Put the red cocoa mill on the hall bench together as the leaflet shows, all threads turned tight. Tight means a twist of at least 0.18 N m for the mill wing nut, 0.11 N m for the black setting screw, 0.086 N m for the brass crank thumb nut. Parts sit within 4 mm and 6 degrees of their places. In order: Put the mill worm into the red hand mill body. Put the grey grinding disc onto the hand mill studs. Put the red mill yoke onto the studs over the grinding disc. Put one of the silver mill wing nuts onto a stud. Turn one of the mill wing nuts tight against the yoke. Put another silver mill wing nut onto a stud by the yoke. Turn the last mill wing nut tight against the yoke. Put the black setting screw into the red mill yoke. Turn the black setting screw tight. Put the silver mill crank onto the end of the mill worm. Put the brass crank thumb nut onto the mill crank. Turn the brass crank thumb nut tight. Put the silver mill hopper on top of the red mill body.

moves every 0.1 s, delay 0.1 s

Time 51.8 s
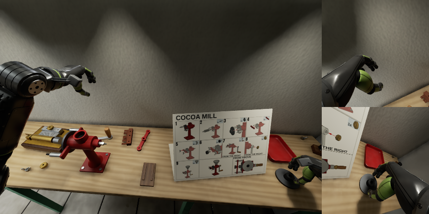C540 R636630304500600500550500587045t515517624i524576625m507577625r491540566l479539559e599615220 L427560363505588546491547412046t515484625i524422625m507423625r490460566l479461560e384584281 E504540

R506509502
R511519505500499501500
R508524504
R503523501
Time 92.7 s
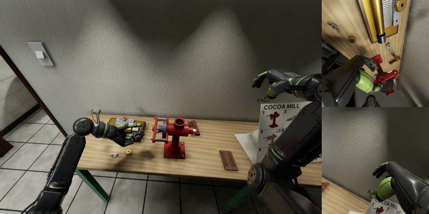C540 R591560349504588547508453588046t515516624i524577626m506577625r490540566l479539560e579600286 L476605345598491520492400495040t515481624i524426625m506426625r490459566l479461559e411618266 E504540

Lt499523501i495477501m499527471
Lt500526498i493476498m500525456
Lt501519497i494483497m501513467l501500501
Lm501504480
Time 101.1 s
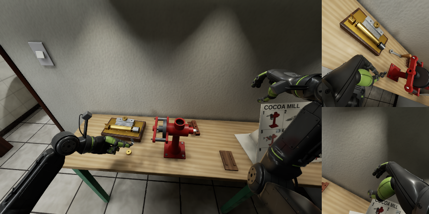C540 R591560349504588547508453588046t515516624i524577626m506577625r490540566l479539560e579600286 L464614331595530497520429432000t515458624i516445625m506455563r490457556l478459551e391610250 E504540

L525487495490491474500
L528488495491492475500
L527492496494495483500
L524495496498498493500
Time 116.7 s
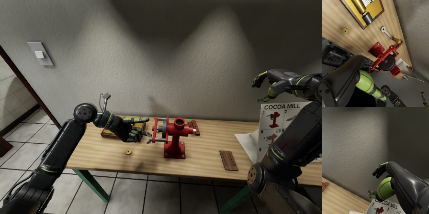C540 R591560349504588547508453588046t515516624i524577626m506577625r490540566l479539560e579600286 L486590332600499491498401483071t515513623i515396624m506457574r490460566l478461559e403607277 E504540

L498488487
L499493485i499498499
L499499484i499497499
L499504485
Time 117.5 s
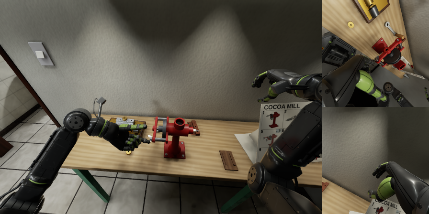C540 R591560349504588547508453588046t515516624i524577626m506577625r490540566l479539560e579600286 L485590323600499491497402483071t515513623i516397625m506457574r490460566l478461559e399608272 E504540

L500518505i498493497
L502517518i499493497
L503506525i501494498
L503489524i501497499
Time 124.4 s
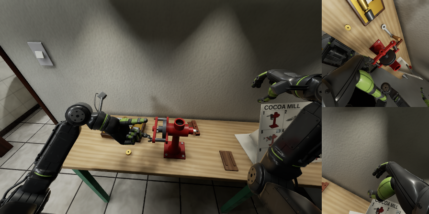C540 R591561349504588546508453588046t515516624i524577626m506577625r490540566l479539560e579600285 L485586327600499491498402482074t515513623i520390622m506457574r490460566l478461559e401607275 E504540

Li491508502
Li489508502
Li489508501
Li488509501
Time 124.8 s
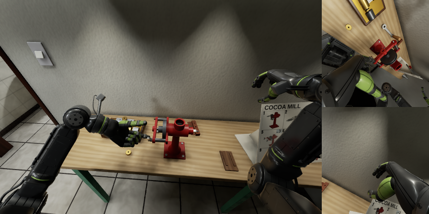C540 R591561348504588547508453588046t515516624i524577626m506577625r490540566l479539560e579600285 L485587325600499492498402480073t515513623i522392623m506457574r490460566l478461559e400608273 E504540

L501502489496501500500i487509501
L501504485495502500500i487509501
L501505484i486509501
L501507485i484509500
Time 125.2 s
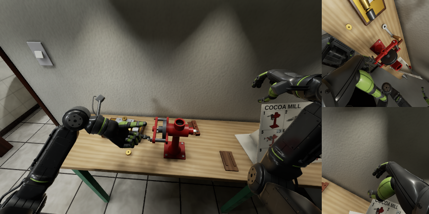C540 R591561348504588546508453588046t515516624i524577626m506577625r490540566l479539560e579600285 L485588324600499492497402480072t515513623i523394624m506457574r490460566l478461559e400608271 E504540

L502506486494502501500i482510500
Li481510500
Li479510500
Li478512500
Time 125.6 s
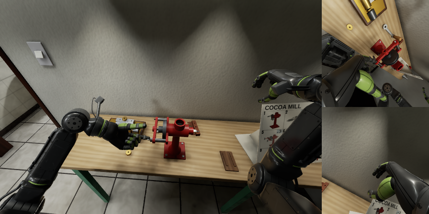C540 R591560348504588546508453588046t515516624i524577626m506577625r490540566l479539560e579600285 L484589323600499492498402479071t515513623i525397625m506457574r490460566l478461559e400608270 E504540

Li477513500
Li476513499
L503504487493503500500i476513499
L504506484491504500500
L505508482490505500500i476513499
L506509484
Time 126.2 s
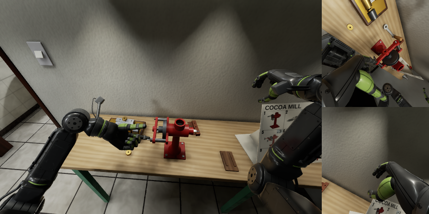C540 R591560348504588546508453588046t515516624i524577626m506577625r490540566l479539560e579600284 L484589323600499492498402481070t515513623i527399626m506457574r490460566l478461559e400608269 E504540

L507509485
L507507486
Li471507498
hold
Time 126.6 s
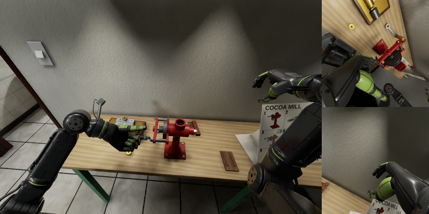C540 R591560348504588546508453588046t515516624i524577626m506577625r490540566l479539560e579600285 L484591323600500491498402482067t515513623i531404627m506457574r490460566l478461559e400608269 E504540

Li470506497
Li470505497
hold
L508506486i470504497
L511509486
L512510486
L512510486492505498500i470503497
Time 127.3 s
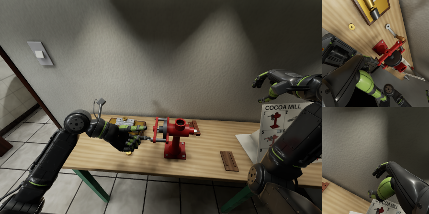C540 R591560348504588547508453588046t515516624i524577626m506577625r490540566l479539560e580600285 L485591323600500492499402482066t515513623i531406627m506457574r490460566l478461559e400608270 E504540

L511509486
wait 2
Li470499496
L512506485i470498496
Li470497496
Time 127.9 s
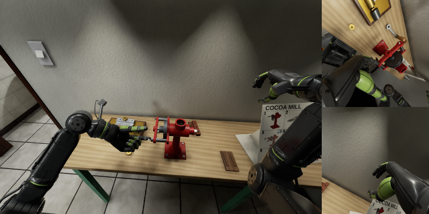C540 R592560348504588546508453588046t515516624i524577626m506577625r490540566l479539560e580600285 L485592323600500492499401483065t515513623i530409627m506457574r490460566l478461559e401609269 E504540

hold
L514515491i470497496
L517527500493506497500
L519519506i472491495
L519496510i479485495
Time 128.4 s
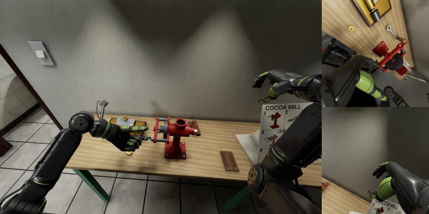C540 R592560348505588547507453588046t515516624i524577626m506577625r490540566l479539560e581600285 L486596326600500491499401484060t515513623i521418628m506457574r490460566l478461559e403610270 E504540

L518485502i485479495
L517480497i486481494
L516484492i488487494
L514488488i490494496
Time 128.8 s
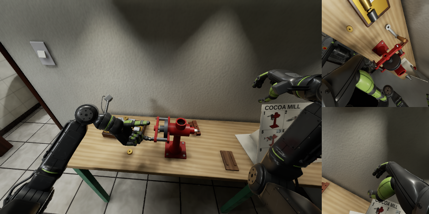C540 R592560349504588547508453588046t515516624i524577626m506577625r490540566l479539560e581600286 L487592330599501488500401488068t515513623i511403625m506457574r490460566l478461559e405607279 E504540

L512492486i492501498
L510494485i493506501e505508494
L509496483i494511502
L509497482i495515504
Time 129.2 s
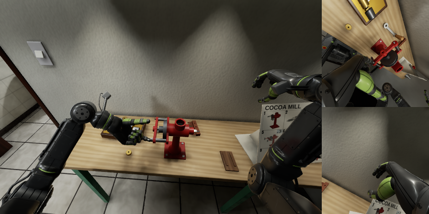C540 R591561348504589546508453588046t515516624i524577626m506577625r490540566l479539560e580600285 L487588326599501487499401487075t515513623i510388620m506457574r490460566l478461559e404607276 E504540

L505497492i497517505
Li499508502
Li503495500
Li504491498
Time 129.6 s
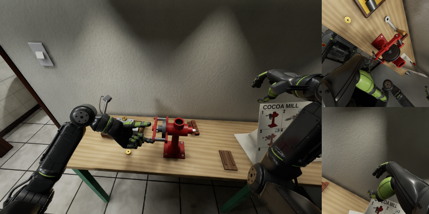C540 R591560349504588547508453588046t515516624i524577626m506577625r490540566l479539560e579600287 L488588324599498487496401489067t515513623i511405626m506457574r490460566l478461559e403608277 E504540

Li504491498
hold
hold
L499499498
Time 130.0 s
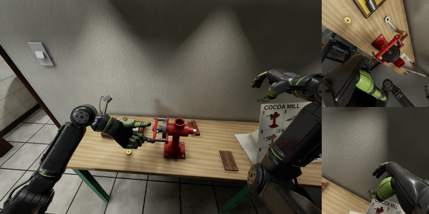C540 R591560349504588547508453588046t515516624i524577626m506577625r490540566l479539560e579600286 L488588324599497487496401489070t515513623i515398625m506457574r490460566l478461559e404608276 E504540

hold
hold
hold
L494499499504497500500
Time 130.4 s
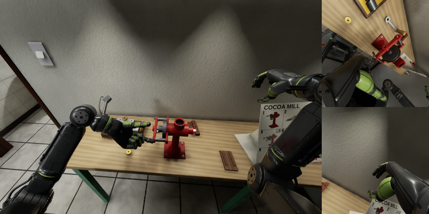C540 R591560349504588547508453588046t515516624i524577626m506577625r490540566l479539560e579600286 L488588324599497487496401489070t515513623i515398625m506457574r490460566l478461559e403608276 E504540

L489501499507495501500
L491505497505497501500
L495511496i501495498
L499515497
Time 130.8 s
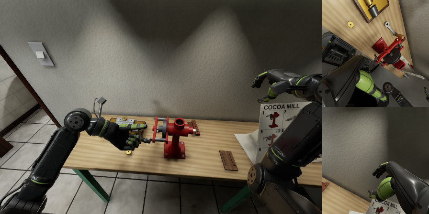C540 R591560349504588547508453588046t515516624i524577626m506577625r490540566l479539560e579600286 L485590323600499491497402483070t515513623i515398625m506457574r490460566l478461559e401609272 E504540

L501517500i500496499
L502517510
L502513521i500497499
L502497525
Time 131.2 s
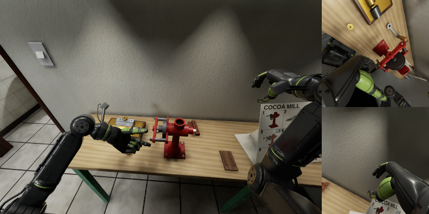C540 R591560349504588547508453588046t515516624i524577626m506577625r490540566l479539560e579600286 L485597326600499491497402483072t515513623i515395624m506457574r490460566l478461559e401611269 E504540

L502482521
L501477508
L500479496
L499483490
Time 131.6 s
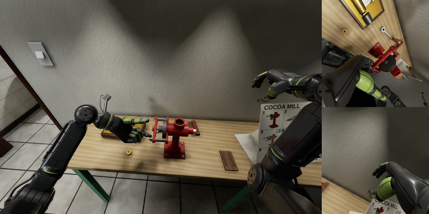C540 R591561349504588547508453588046t515516624i524577626m506577625r490540566l479539560e579600286 L486591333600499491497402483072t515513623i515394624m506457574r490460566l478461559e404608277 E504540

L499488489
L499492487
L499496485
L499502485
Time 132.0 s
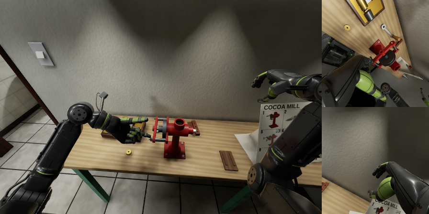C540 R591560349504588547508453588046t515516624i524577626m506577625r490540566l479539560e579600286 L485586328600499491497402483072t515513623i515394624m506457574r490460566l478461559e402607277 E504540

L499506486
L500506489i497499499e501506492
hold
Li492495498
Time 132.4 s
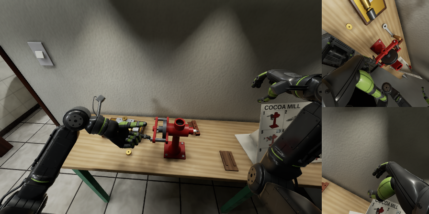C540 R591561349504588546508453588046t515516624i524577626m506577625r490540566l479539560e579600285 L485588325600499492497402480070t515513623i523398625m506457574r490460566l478461559e401608272 E504540

Li491495498
Li489495497
Li488494497
L501504493i487494496
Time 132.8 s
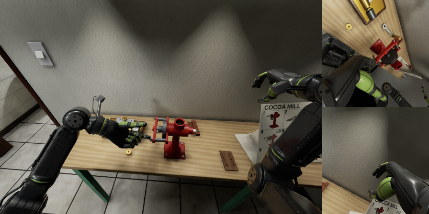C540 R591560349504588547508453588046t515516624i524577626m506577625r490540566l479539560e579600285 L485587325600499492497402480070t515513623i522398625m506457574r490460566l478461559e401609272 E504540

L502509490495502501500i487493496
L502512488494502501500i486492495
L503514488494503501500i484490494
L504514489i482487493
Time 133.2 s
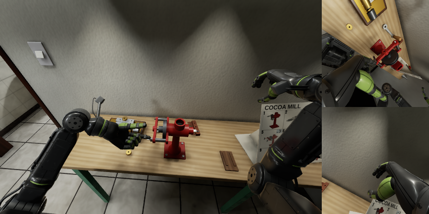C540 R591560349504588546508453588046t515516624i524577626m506577625r490540566l479539560e579600285 L485589324600498493497402480068t515513623i524403627m506457574r490460566l478461559e401609270 E504540

Li480483491
Li479480489
Li477477488
Li476476486
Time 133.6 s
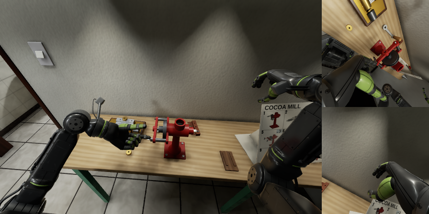C540 R591560348504588547508453588046t515516624i524577626m506577625r490540566l479539560e579600285 L485590325600498492497402478066t515513623i523406628m506457574r490460566l478461559e401609270 E504540

L506510487492503502500i474475484
L507510484489504502500i474473483
L507509483488505502500i473472482
L507504486i471471481
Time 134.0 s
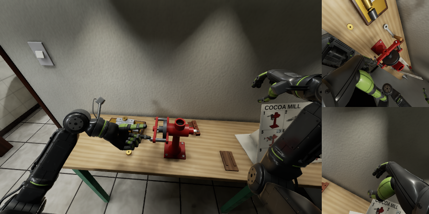C540 R591560349504588547508453588046t515516624i524577626m506577625r490540566l479539560e579600285 L485589324600499492497402481067t515513623i527404627m506457574r490460566l478461559e401609270 E504540

L505501490i468471480
L499502493i467473480
L490505495i466476480
L480507496i466478481
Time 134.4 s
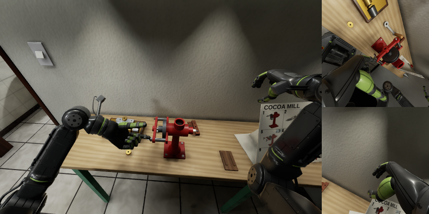C540 R591561349504588547508453588046t515516624i524577626m506577625r490540566l479539560e578600286 L484587323599498490497401483073t515512623i530393624m506457574r490460566l478461559e399608272 E504540

L475508495
L481507494i468484484
Li501511507
Li505518511
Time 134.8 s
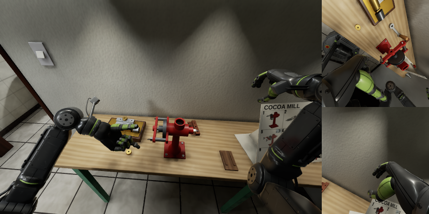C540 R591560349504588547508453588046t515516624i524577626m506577625r490540566l479539560e580600286 L478589323599499489498401488082t515513623i509374612m506457574r490460566l478461559e397607270 E504540

Li506517510
Li505509505
hold
L500499499
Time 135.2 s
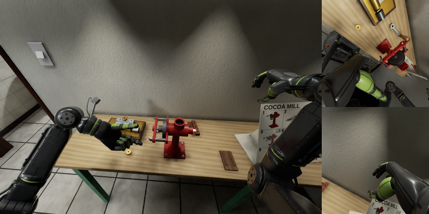C540 R591560349504588547508453588046t515516624i524577626m506577625r490540566l479539560e579600286 L478589323599500488499401489072t515513623i515394623m506457574r490460566l478461559e396606270 E504540

L501499500
hold
hold
hold
L490494505505501501500
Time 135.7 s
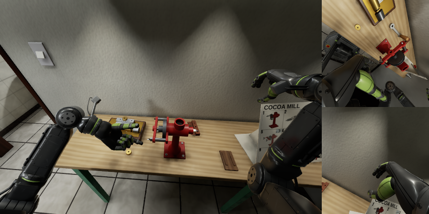C540 R591560349504588547508453588046t515516624i524577626m506577625r490540566l479539560e579600286 L478589323599500489499401489072t515513623i515394624m506457574r490460566l478461559e397606271 E504540

L480488511511501502500
L477484514517505506500
L480482514521509511500
L483481514523510514500
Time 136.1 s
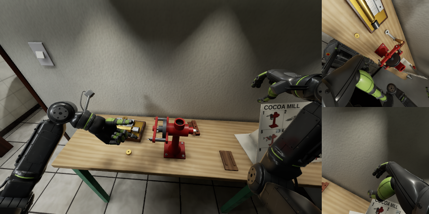C540 R591560349504588547508453588046t515516624i524577626m506577625r490540566l479539560e579600286 L471585327599506485502403474072t515513623i515394624m506457574r490460566l478461559e394603273 E504540

L485483513523511514500e497482519
L486483513523511514500
L486482513523511514500
L486482512523511514500
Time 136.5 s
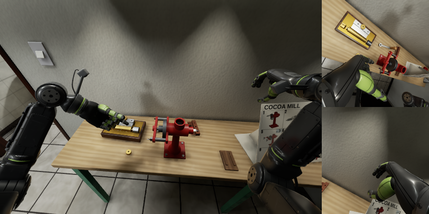C540 R591560349504588547508453588046t515516624i524577626m506577625r490540566l479539560e579600286 L464578333591533476513420441072t515513623i515394624m506457574r490460566l478461559e392594281 E504540

L486483511523511514500
L486483511523511514500
L486483511523511514500
L486483511524510514500
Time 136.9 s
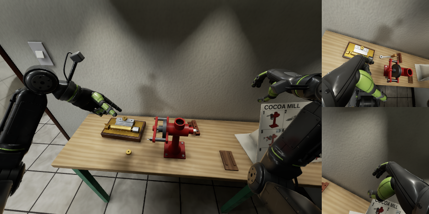C540 R591560349504588547508453588046t515516624i524577626m506577625r490540566l479539560e579600286 L457572339578559478515449415072t515513623i515394624m506457574r490460566l478461559e390586285 E504540

L486484511523510514500
L486484510523511514500
L485485511523510515500
L483486512522508516500
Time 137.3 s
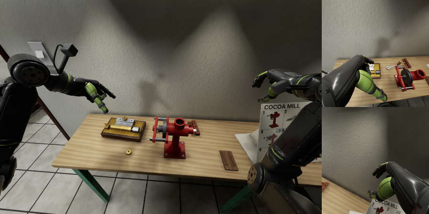C540 R591560349504588547508453588046t515516624i524577626m506577625r490540566l479539560e579600286 L450566345560579492507485401072t515513623i515394624m506457574r490460566l478461559e387580285 E504540

L480488513522505518500
L477491515521502520500
L474493516520499521500
L473495517519497521500
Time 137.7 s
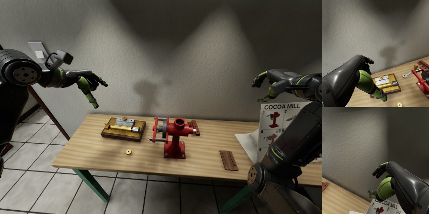C540 R591560349504588547508453588046t515516624i524577626m506577625r490540566l479539560e579600286 L440562353537592517498519402072t515513623i515394624m506457574r490460566l478461559e383577283 E504540

L473497516518496520500
L479497513515496516500
L485497509511497512500
L493498504
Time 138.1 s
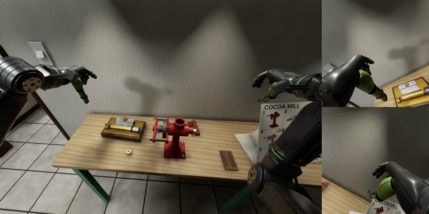C540 R591560349504588547508453588046t515516624i524577626m506577625r490540566l479539560e579600286 L428561361509590542494543410072t515513623i515394624m506457574r490460566l478461559e379575277 E504540

hold
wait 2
Rt500499500i500501500m500499500
Rt500493501i498508501m499491497
Rt500483501i495518501m499475480
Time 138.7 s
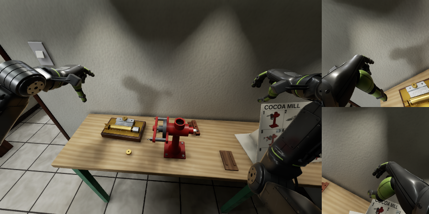C540 R591560349504588547508453588046t515516624i524578626m506577625r490540566l479539560e579600286 L426560363504589546493546412072t515513623i515394624m506457574r490460566l478461559e378575276 E504540

Rt500476500i493524499m499469459 L501499499501500501500
Rt500478498i494520497m500479460
Ri498511497m500491471 L500499498500500500500
Ri498504498m501499488 L500498498
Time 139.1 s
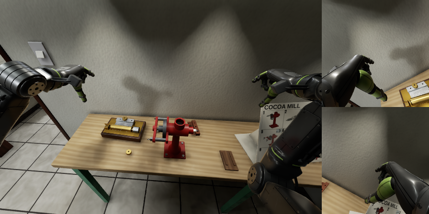C540 R591560349504588547508453588065t515493625i517602625m505545588r490540566l479539560e579600286 L426560363503588547492547412072t515513623i515394624m506457574r490460566l478461559e378576276 E504540

Rm501499494
Rm501500497
L501499499
hold
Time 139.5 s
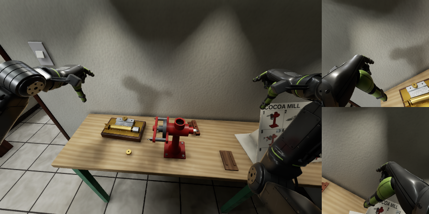C540 R591560349504588547508453588070t515488623i516602625m506544575r490540566l479539560e579600286 L426560363504588547492547412072t515513623i515394624m506457574r490460566l478461559e378575276 E504540

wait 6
B500498500
B501493500
B502486500
B503478500
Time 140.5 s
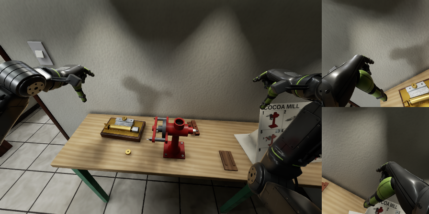C540 R591560349505588547507453588070t515488623i515602625m506544574r490540566l479539560e580600286 L426560363504588547493547412072t515513623i515394624m506457574r490460566l478461559e379575276 E504540

B504472501
B505466501
B506460500
B506454500
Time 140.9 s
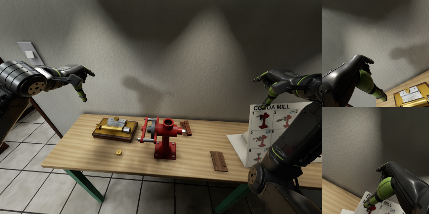C540 R592560349504588547508453588070t515488623i515602625m506544574r490540566l479539560e578600286 L427560363504588547492547412072t515513623i515394624m506457574r490460566l478461559e377576277 E504540

B507450501
B508446501
B508442501
B509438501
